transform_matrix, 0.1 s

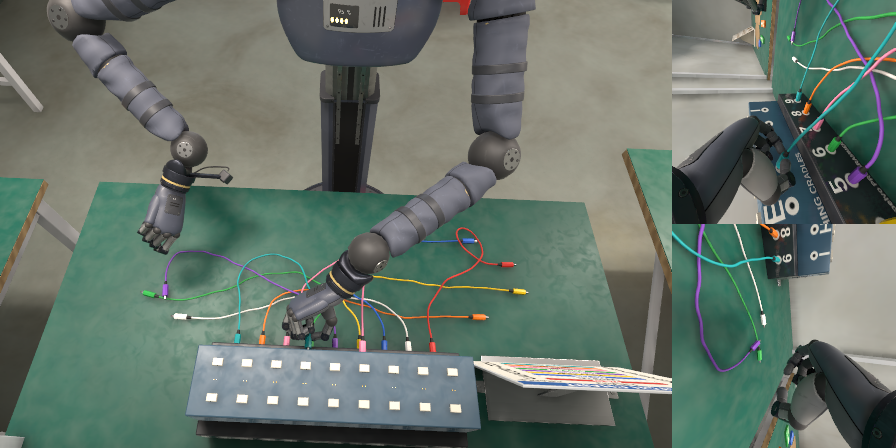R 366 -432 910, 16 -67 -72, 97 24 0, 10, tips 17 29 106, 18 65 108, 7 43 74, -10 40 66, -21 39 60. L 591 -80 925, 71 -2 -71, 3 100 0, 2, tips 18 -35 107, 18 -58 107, 7 -45 63, -10 -43 56, -22 -42 51. Base. Camera 791 -37 1760, -49 1 -87, -2 100 2
right matrix: -0.174 0.971 0.162 0.366 0.699 0.238 -0.674 -0.432 -0.694 -0.005 -0.720 0.910; gripper: 0.010; thumb: 0.017 0.029 0.106; index: 0.018 0.065 0.108; middle: 0.007 0.043 0.074; ring: -0.010 0.040 0.066; little: -0.021 0.039 0.060
left matrix: -0.708 0.029 0.706 0.591 0.020 1.000 -0.021 -0.080 -0.706 0.000 -0.708 0.925; gripper: 0.002; thumb: 0.018 -0.035 0.107; index: 0.018 -0.058 0.107; middle: 0.007 -0.045 0.063; ring: -0.010 -0.043 0.056; little: -0.022 -0.042 0.051
base: 0.000 0.000 0.000

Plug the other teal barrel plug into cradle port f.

right matrix: -0.175 0.971 0.161 0.367 0.699 0.238 -0.675 -0.432 -0.693 -0.006 -0.720 0.910; thumb: 0.017 0.029 0.107; ring: -0.010 0.040 0.065
left matrix: -0.706 0.026 0.707 0.598 0.018 1.000 -0.019 -0.078 -0.708 0.000 -0.707 0.928; gripper: 0.000; thumb: 0.020 -0.057 0.091; index: 0.023 -0.038 0.093; middle: 0.007 -0.045 0.062; ring: -0.011 -0.043 0.056
